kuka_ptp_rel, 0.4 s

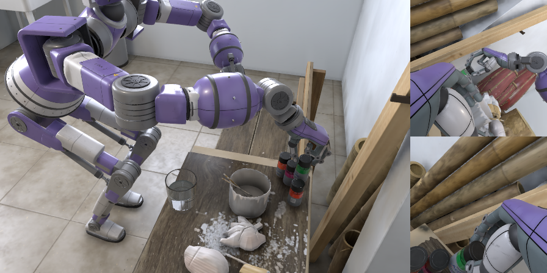R joints 135 37 -97 67 80 -50 21, 754 -199 344, 2 -2 -100, 97 26 2, 27, tips 16 25 124, 24 66 125, 6 67 125, -10 43 56. L joints 113 47 -102 103 54 22 105, 542 -34 361, -26 -97 0, -97 26 0, 50, tips 15 -14 124, 21 -79 125, 4 -79 125, -12 -79 121. Torso joints 160. Camera 677 -895 942, -20 75 -63, 97 26 0

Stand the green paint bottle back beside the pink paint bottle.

R: PTP_REL {A1 -3.42, A2 -0.32, A3 -1.75, A4 -0.54, A5 -1.95, A6 4.44, A7 1.39}
R: GRIP(11.4)
R: SET_thumb({thumb_x 0.1, thumb_y -0.1, thumb_z -0.1})
R: SET_index({index_x 0.0, index_y 0.8, index_z 0.1})
R: SET_middle({middle_x 0.0, middle_y 0.1, middle_z 0.1})
L: PTP_REL {A1 0.11, A2 0.06, A3 0.04, A4 0.12, A5 0.04, A6 -0.11, A7 0.03}
L: GRIP(50.0)
